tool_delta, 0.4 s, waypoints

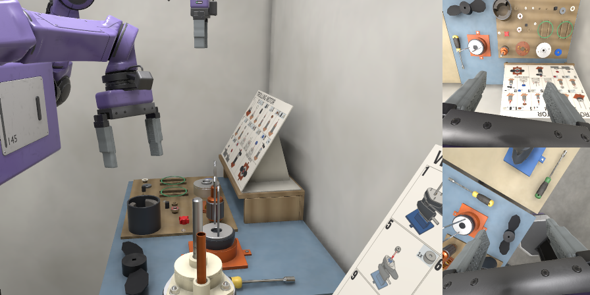R -163 200 686, 13 98 -12, -66 0 -75, 94. L -58 -4 1130, 0 100 0, 3 0 100, 94. Base. Camera 535, 0 26 97, 100 0 0

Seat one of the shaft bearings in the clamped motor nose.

R500500500 L461499597536486470500 B500500500
